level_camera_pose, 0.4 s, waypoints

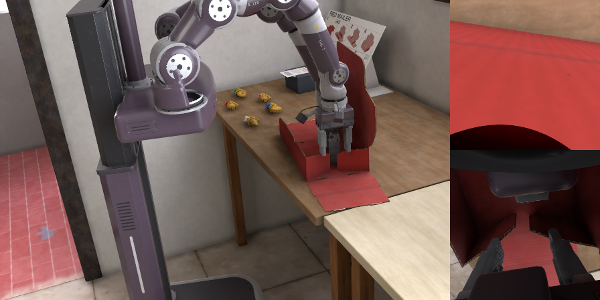R 237 670 1347, 0 100 0, 99 0 14, 61. L 242 739 1467, 1 100 0, 7 0 -100, 94. Base. Camera 754, -5 43 90, 99 11 0
R559668587500600500599500514061 L561685617501600500507500400094 B500500500

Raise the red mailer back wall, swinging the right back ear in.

R559669587499600500599501514066 L560687617501600500507500400094
